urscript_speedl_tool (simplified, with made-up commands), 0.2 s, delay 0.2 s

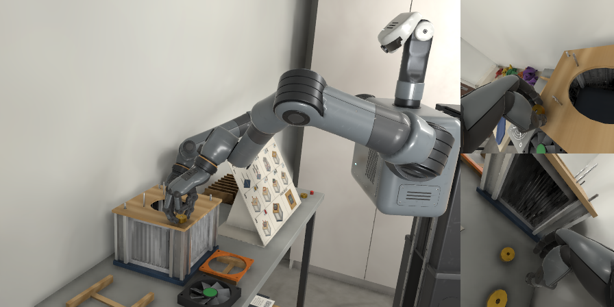R -164 651 1393, -8 99 11, -43 7 -90, 43, tips 17 17 124, 26 77 125, 6 77 124, -13 40 67. L -103 501 1059, 0 100 -1, 83 0 55, 20, tips 18 -27 123, 25 -63 125, 6 -66 124, -13 -40 62. Base. Camera 697, 2 29 96, 100 -6 0

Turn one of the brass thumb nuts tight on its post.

right: speedl(in_tool([0.000, 0.000, 0.000, 0.00, 0.00, 0.00]), a=5)
right: rq_move(139)
right: set_thumb([0.000, 0.000, 0.000])
right: set_index([0.000, 0.000, 0.000])
right: set_middle([0.000, 0.000, 0.000])
right: set_ring([0.000, 0.000, 0.000])
left: speedl(in_tool([-0.001, 0.005, 0.000, -0.01, -0.01, 2.06]), a=5)
left: rq_move(241)
left: set_thumb([0.000, 0.000, 0.000])
left: set_index([0.000, 0.000, 0.000])
left: set_middle([0.000, 0.000, 0.000])
left: set_ring([0.000, -0.003, -0.008])
set_base([0.000, 0.000, 0.00])
